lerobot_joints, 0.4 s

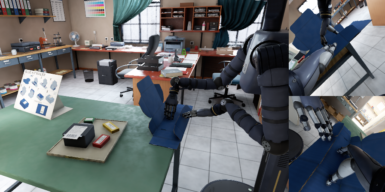R joints 26 20 -30 83 65 -81 -68, 488 -93 834, 1 4 -100, -4 100 3, 96, tips 16 -13 123, 21 104 125, 3 109 125, -12 107 121, -28 105 102. L joints -14 9 -55 115 -41 -63 47, 314 -35 825, 21 -4 -98, -95 21 -22, 30, tips 55 -104 74, 27 -143 97, 5 -154 101, -17 -145 97, -40 -123 85. Torso joints 781. Base. Camera 258 1043 1425, 33 -87 -37, -94 -35 -1
{"right_j1.pos": 25.7, "right_j2.pos": 19.7, "right_j3.pos": -29.8, "right_j4.pos": 82.9, "right_j5.pos": 64.5, "right_j6.pos": -80.6, "right_j7.pos": -67.9, "right_grip.pos": 100, "right_thumb_x.pos": 15.7, "right_thumb_y.pos": -13.0, "right_thumb_z.pos": 122.7, "right_index_x.pos": 21.1, "right_index_y.pos": 104.5, "right_index_z.pos": 124.6, "right_middle_x.pos": 2.8, "right_middle_y.pos": 108.9, "right_middle_z.pos": 125.3, "right_ring_x.pos": -12.2, "right_ring_y.pos": 107.0, "right_ring_z.pos": 121.4, "right_little_x.pos": -28.4, "right_little_y.pos": 104.6, "right_little_z.pos": 102.1, "left_j1.pos": -14.1, "left_j2.pos": 9.4, "left_j3.pos": -55.2, "left_j4.pos": 115.4, "left_j5.pos": -41.1, "left_j6.pos": -63.4, "left_j7.pos": 47.5, "left_grip.pos": 31, "left_thumb_x.pos": 55.3, "left_thumb_y.pos": -103.9, "left_thumb_z.pos": 74.1, "left_index_x.pos": 26.7, "left_index_y.pos": -143.2, "left_index_z.pos": 97.1, "left_middle_x.pos": 4.7, "left_middle_y.pos": -154.1, "left_middle_z.pos": 100.9, "left_ring_x.pos": -17.2, "left_ring_y.pos": -144.9, "left_ring_z.pos": 97.0, "left_little_x.pos": -40.3, "left_little_y.pos": -123.1, "left_little_z.pos": 84.9, "t1.pos": 780.6, "forward.pos": 0.0, "left.pos": 0.0, "turn_left.pos": 0.0}

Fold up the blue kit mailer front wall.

{"right_j1.pos": 26.0, "right_j2.pos": 19.3, "right_j3.pos": -30.6, "right_j4.pos": 80.9, "right_j5.pos": 64.0, "right_j6.pos": -80.7, "right_j7.pos": -68.8, "right_grip.pos": 94, "right_thumb_x.pos": 12.6, "right_thumb_y.pos": -6.0, "right_thumb_z.pos": 124.8, "right_index_x.pos": 21.2, "right_index_y.pos": 106.9, "right_index_z.pos": 123.8, "right_middle_x.pos": 6.7, "right_middle_y.pos": 99.2, "right_middle_z.pos": 127.2, "right_ring_x.pos": -12.5, "right_ring_y.pos": 107.8, "right_ring_z.pos": 121.0, "right_little_x.pos": -28.6, "right_little_y.pos": 105.4, "right_little_z.pos": 101.9, "left_j1.pos": -13.2, "left_j2.pos": 9.1, "left_j3.pos": -54.5, "left_j4.pos": 114.3, "left_j5.pos": -39.8, "left_j6.pos": -63.2, "left_j7.pos": 47.2, "left_grip.pos": 33, "left_thumb_x.pos": 55.4, "left_thumb_y.pos": -103.9, "left_thumb_z.pos": 74.0, "left_index_x.pos": 26.7, "left_index_y.pos": -143.1, "left_index_z.pos": 97.2, "left_middle_x.pos": 2.7, "left_middle_y.pos": -159.6, "left_middle_z.pos": 94.4, "left_ring_x.pos": -17.1, "left_ring_y.pos": -145.2, "left_ring_z.pos": 97.2, "left_little_x.pos": -40.4, "left_little_y.pos": -123.1, "left_little_z.pos": 84.9, "t1.pos": 779.8, "forward.pos": 0.1, "left.pos": 0.0, "turn_left.pos": 0.0}
